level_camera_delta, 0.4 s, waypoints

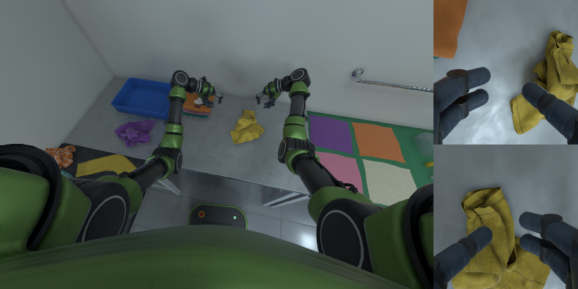R 267 659 616, -16 97 16, 95 20 -25, 24, tips 0 -21 146, 12 21 147, -12 20 147. L -8 622 587, 40 89 20, 91 -40 -4, 30, tips 0 24 145, 12 -23 146, -12 -23 147. Base. Head 5 62. Camera 784, 0 88 47, 100 0 0

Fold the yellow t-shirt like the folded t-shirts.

R461561502482506494498t500501500i500499500m500499500 L500500500500500500499t500500500i500500500m500501500 B500500500
